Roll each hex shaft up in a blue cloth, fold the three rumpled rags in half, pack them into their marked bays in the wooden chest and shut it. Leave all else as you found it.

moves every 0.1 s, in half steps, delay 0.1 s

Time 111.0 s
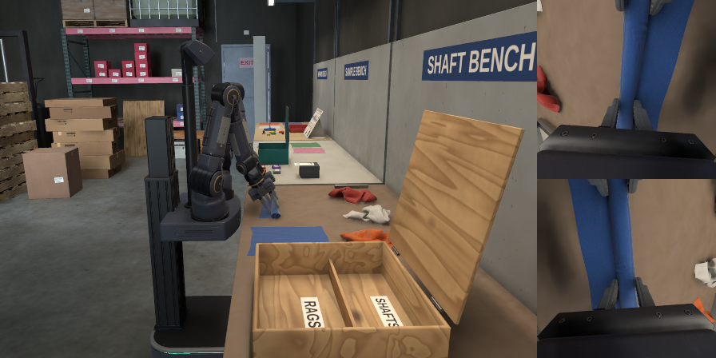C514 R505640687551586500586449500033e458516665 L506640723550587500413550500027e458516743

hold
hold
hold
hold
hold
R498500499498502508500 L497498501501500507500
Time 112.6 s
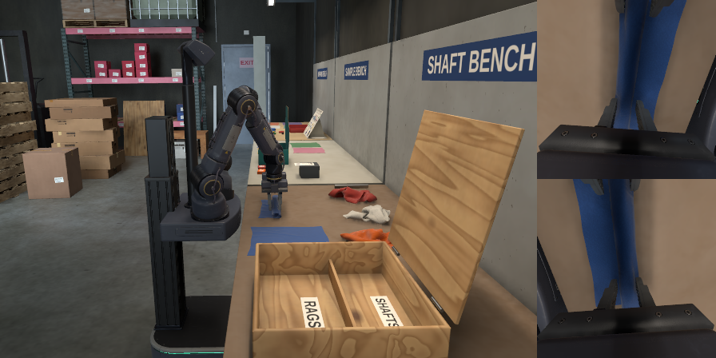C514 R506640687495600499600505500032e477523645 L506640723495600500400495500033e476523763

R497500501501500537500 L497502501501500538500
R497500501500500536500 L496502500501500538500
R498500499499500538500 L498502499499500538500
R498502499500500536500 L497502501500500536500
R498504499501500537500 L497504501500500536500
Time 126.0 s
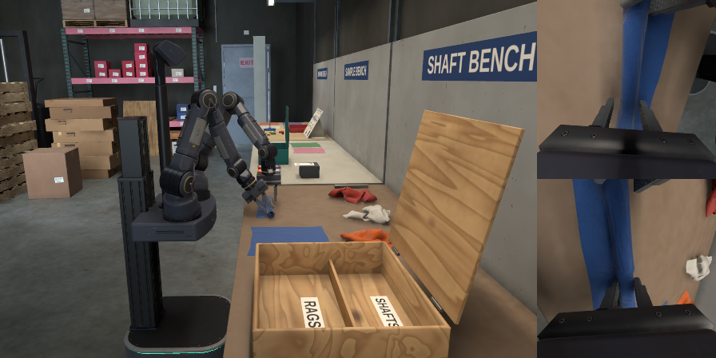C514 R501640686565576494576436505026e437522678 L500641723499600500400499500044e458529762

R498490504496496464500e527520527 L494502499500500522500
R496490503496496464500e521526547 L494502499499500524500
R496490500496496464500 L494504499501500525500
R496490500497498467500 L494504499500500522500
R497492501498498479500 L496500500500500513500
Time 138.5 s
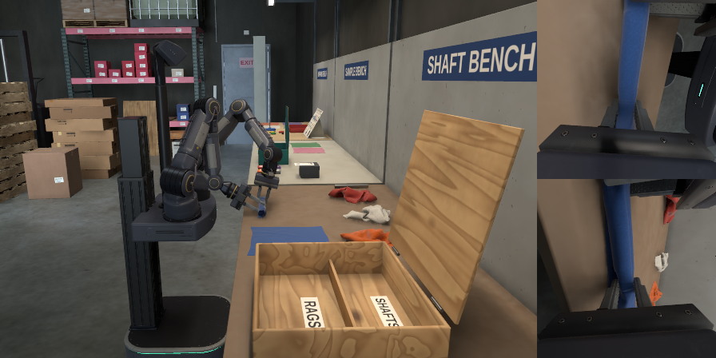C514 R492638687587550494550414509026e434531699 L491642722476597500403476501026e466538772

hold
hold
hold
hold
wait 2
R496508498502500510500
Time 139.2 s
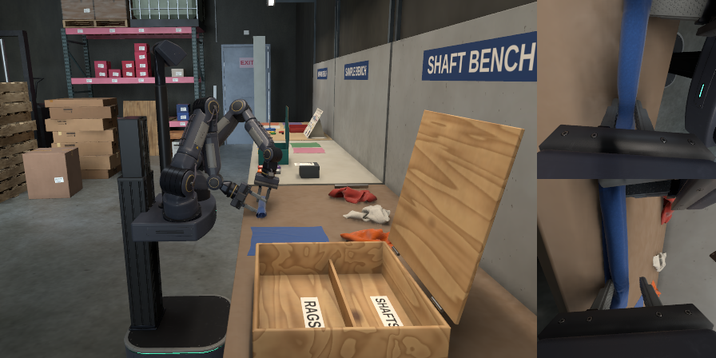C514 R493636687587548494549413509046e434531698 L491642722476597500403476501026e466538772

R495510497506500523500 L500500500501500498500
R495512497510502534500
R495510497512502538500
R496510498511502539500 L498500499499500497500
R496510498509500540500e479474449
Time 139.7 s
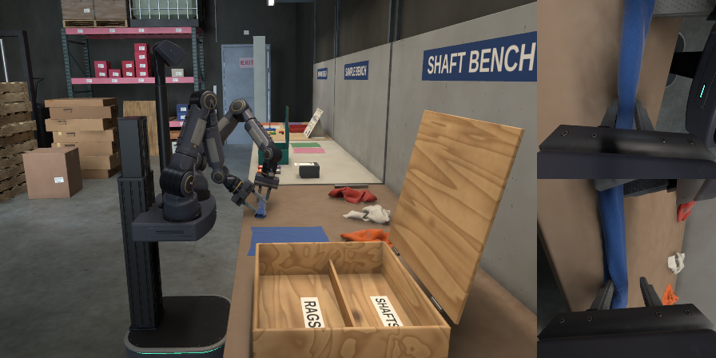C514 R492638687572569498569428502047e433521680 L491642722478597501403478500026e466538772

R494508499505500539500e466486487 L498500499499502497500
R492510498501500537500
R493508501501500534500
R496504503501500534500e422554644
R497496505501498532500e446566632 L499500502499498497500
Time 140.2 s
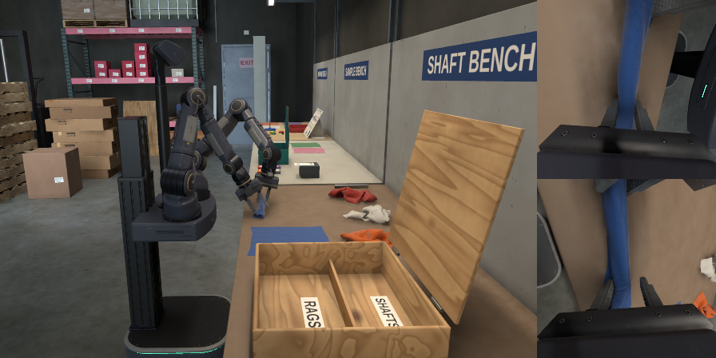C514 R492640687547588500588453500048e419524694 L491642722479598501402479501026e465538772

R499490502500500531500
R498486499501500530500 L498502499499500497500
R496482498501500530500
R496476498500500527500 L498502499500500496500
R496480498499500520500
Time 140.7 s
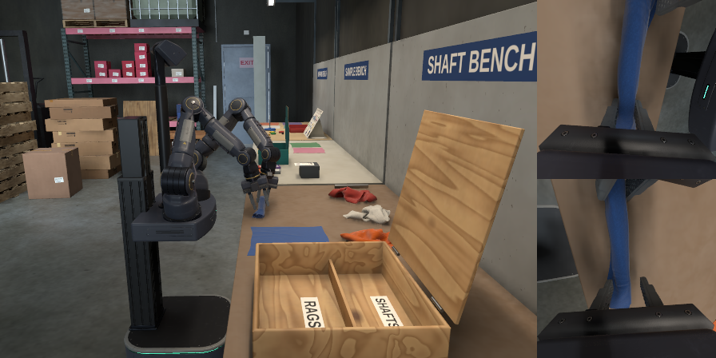C514 R491636687522598500598478500048e418532706 L491642723481598500402481501026e465537772

hold
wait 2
L498498499
R498498499
hold
hold
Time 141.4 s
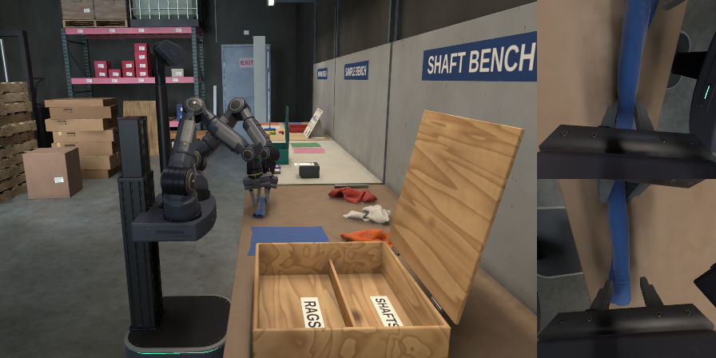C514 R491634687518598500598482500048e419533706 L491642723482598500402482501026e464537772

L498500499500500500525
hold
hold
hold
hold
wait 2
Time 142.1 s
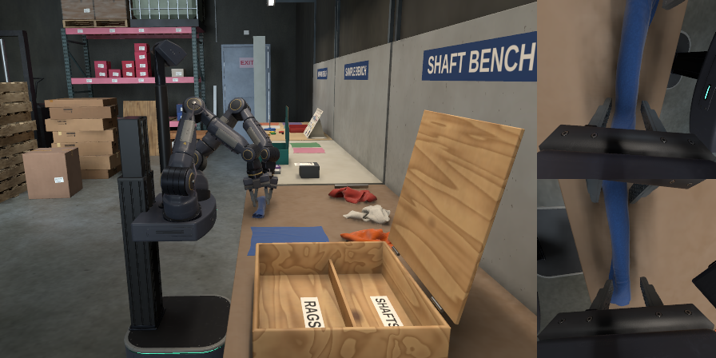C514 R491634687518598500598482500048e419533706 L491642723482598500402482501051e464537772

hold
R498496499 L498496499
R501486498500500504500 L500488500499500497500
R505474498500500509500 L501480498501500494500
R510470498501500512500 L501474498501500494500
R513470497501500512500 L503472499501496494500
R517472497500500509500 L506470501500484491500
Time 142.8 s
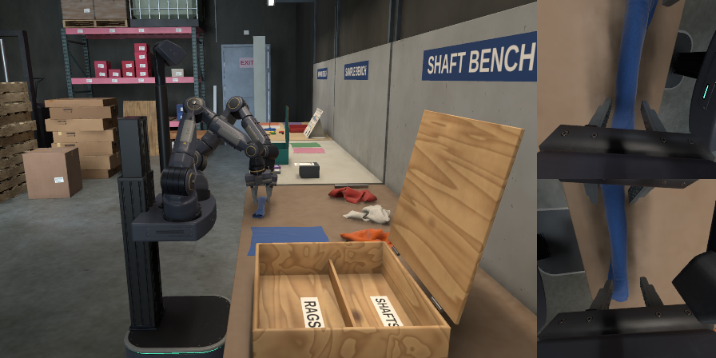C514 R493630687511599500599489500048e421532706 L491638723485599500401485500051e461534772

R522474496499500506500 L511468505501472489500
R528476494501500507500 L517464511503466490500
R532476490501500507500 L526464515503464490500
R539476486499500506500 L535464520503464490500
R544478484499500506500 L540460527503464490500
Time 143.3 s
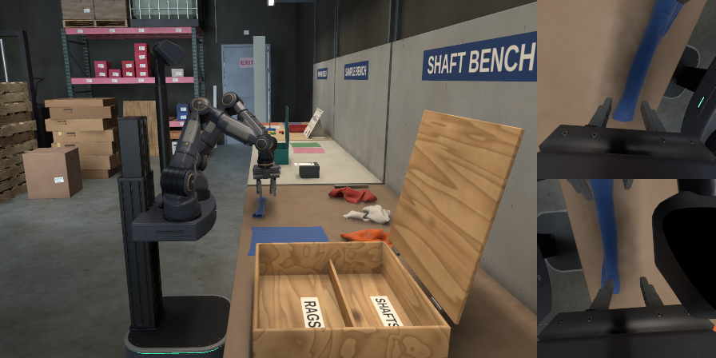C514 R500623685505600500600495500048e429533704 L496630725494600499404494474051e453529773

R548480482502500505500 L543458531503464490500
R546482481502500505500 L542462528502468492500
R529488488 L525476517501480494500
L508490506501492498500
hold
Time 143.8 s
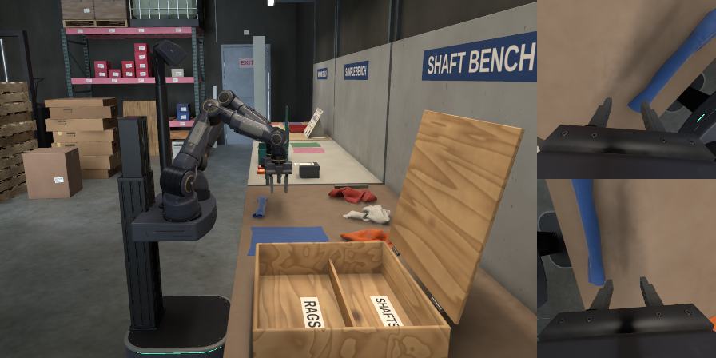C514 R511619682500600500600500500048e439535702 L505622732501600500413501450051e450527774

hold
hold
hold
L499500497
hold
hold
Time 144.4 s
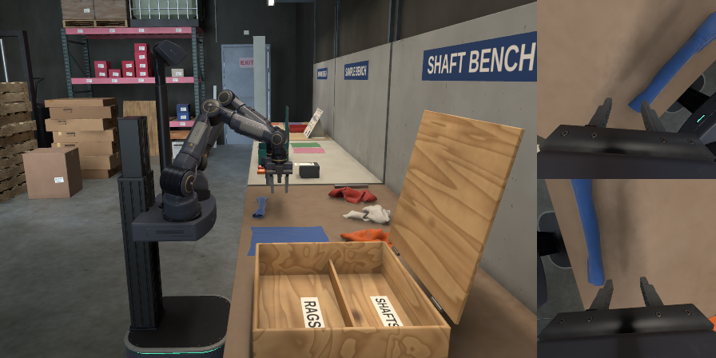C514 R510619682500600500600500500048e439535702 L506622732500600500413500450051e450527774

hold
B505501500
B517504500
B533507500
R504502500 B546509500
B552511500
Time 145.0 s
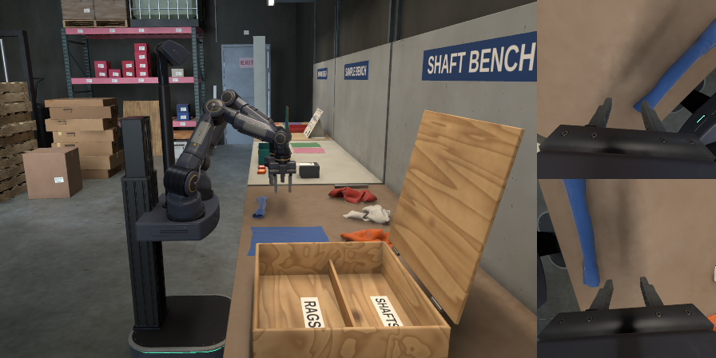C514 R519619684501600500600499500048e450535704 L514621733501600500413501450051e462527777

B550511500
B541509500
B527505500
hold
hold
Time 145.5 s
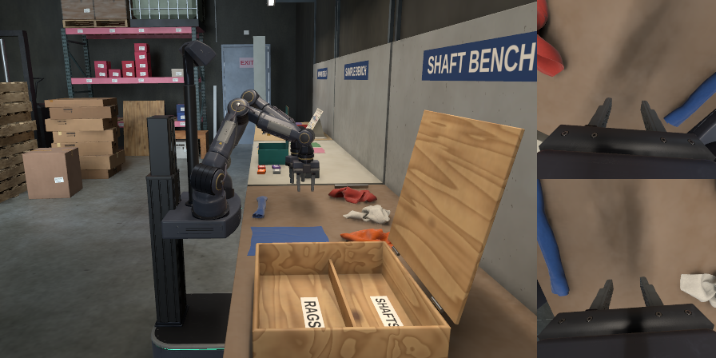C514 R540619688500600500600500500048e468535708 L535622738500600500413500450051e480527780

hold
hold
hold
hold
hold
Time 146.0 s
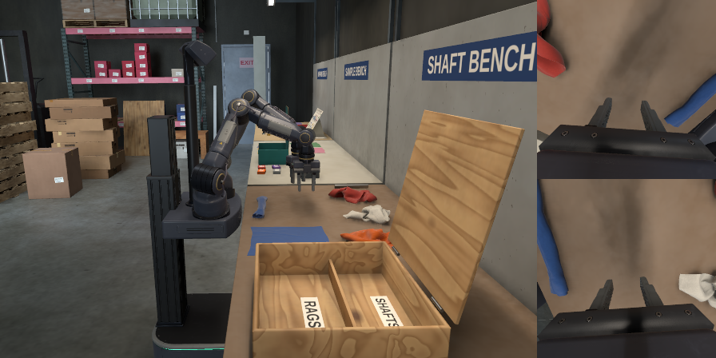C514 R540619688500600500600500500048e468535708 L535622738500600500413500450051e480527780

L519494523500490496500
L542490549497480492500
L554490561496474491500
L553492559497474489500
L554492557498474490500
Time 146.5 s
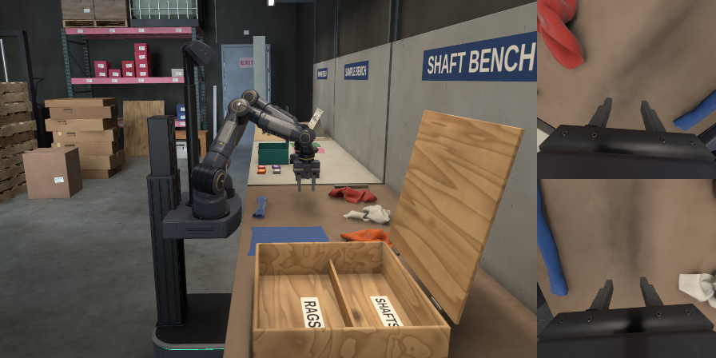C514 R540619688500600500600500500048e468535708 L544620747505600499421503438051e479527783

L555492555498474490500
L558494554498474490500
L557496552498476490500
L555496551498476490500
L556496549497474489500
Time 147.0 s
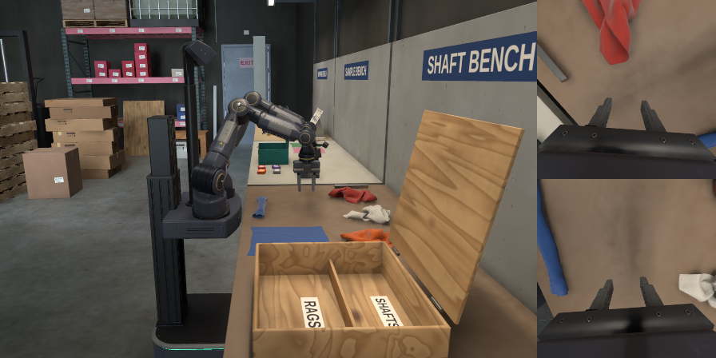C514 R540619688500600500600500500048e468535708 L558619762514599499438508422051e482530786

L559498548497474489500
L560498544497474489500
L561500543497474489500
L558504541495474488500
L560508540492474489500
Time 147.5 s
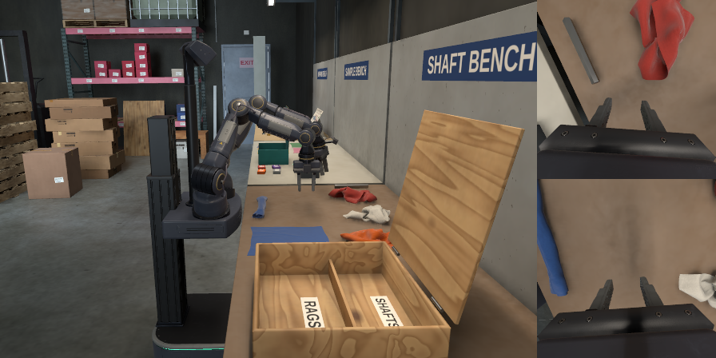C514 R540619688500600500600500500048e468535708 L574619774523597500458509409051e489536787

L563514539490474488500
L564520537491474487500
L564522537493472487500
L565524535493474487500
L566528534493474487500
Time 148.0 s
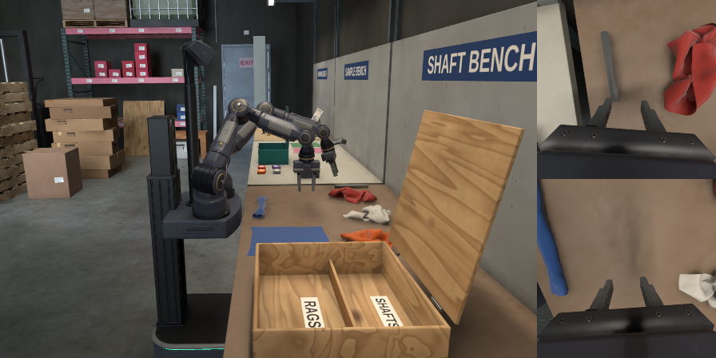C514 R540619688500600500600500500048e468535708 L591624784532595499482505402051e498546788

L567532532491474487500
L562532527492476489500
L537518516496484491500
L513504505
hold
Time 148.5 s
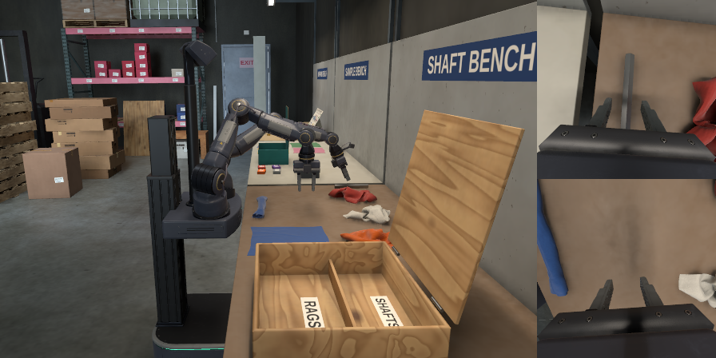C514 R540619688500600500600500500048e468535708 L605632791541591500502499400051e506556788

hold
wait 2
L497496496
hold
L499496497
hold
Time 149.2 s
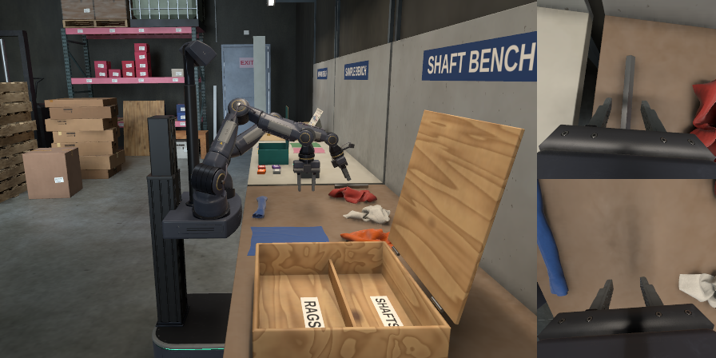C514 R540619688500600500600500500048e468535708 L606631791541591500501499400051e506556788

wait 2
L502508496
L508520497
L510526498
L510524498500500500500
L511524497
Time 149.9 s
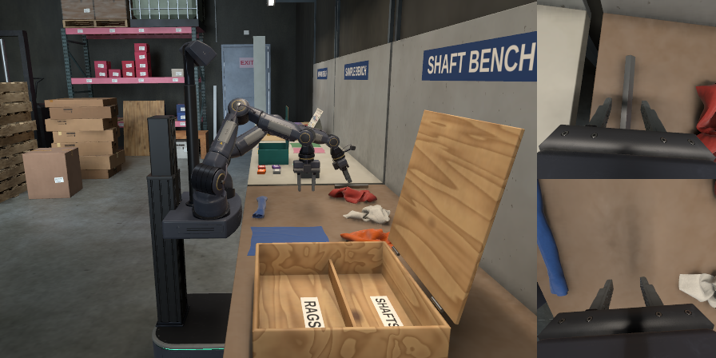C514 R540619688500600500600500500048e468535708 L607636791541591500501499400051e508560787

L511524497
L511524497
L510522498
L505514498
hold
